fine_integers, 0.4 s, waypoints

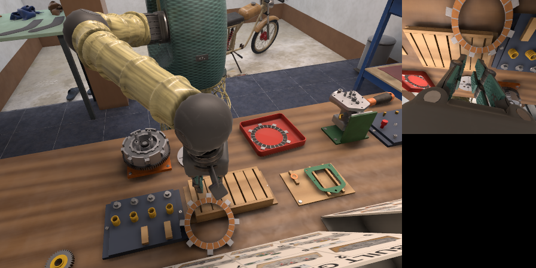R 914 -204 78, -29 10 -95, -30 -95 -1, 22. Base. Camera 1266 -307 529, -73 19 -65, 29 96 -4
91358,-20386,7777,-30146,4662,4737,2201,0,0,0

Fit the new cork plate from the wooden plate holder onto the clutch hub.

90784,-20212,5977,-30095,4865,4832,2200,2,0,3
